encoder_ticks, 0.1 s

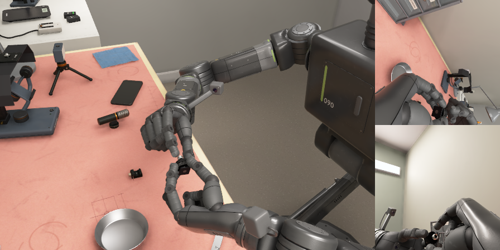R joints 75 24 -63 91 -22 -1 127, 586 102 219, 17 96 -23, 61 8 79, 15, tips 15 27 124, 15 70 126, 6 44 74, -10 40 66, -21 39 60. L joints 73 49 -49 87 127 -46 72, 595 131 215, -11 -97 21, -82 21 53, 14, tips 15 -31 124, 24 -58 125, 7 -62 125, -10 -43 56, -22 -42 51. Torso joints 208. Camera 771 526 616, -34 -74 -58, -91 42 0
2901,2321,1332,3089,1801,2037,3493,15,15,27,124,15,70,126,6,44,74,-10,40,66,-21,39,60,2877,2602,1492,3032,3493,1522,2870,14,15,-31,124,24,-58,125,7,-62,125,-10,-43,56,-22,-42,51,208

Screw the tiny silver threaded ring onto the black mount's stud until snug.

2967,2347,1251,3135,1823,1923,3488,15,15,27,124,15,70,126,7,44,74,-10,40,66,-21,39,60,2899,2601,1475,3019,3493,1489,2912,0,17,-55,115,22,-47,121,6,-49,119,-11,-42,56,-22,-42,51,208
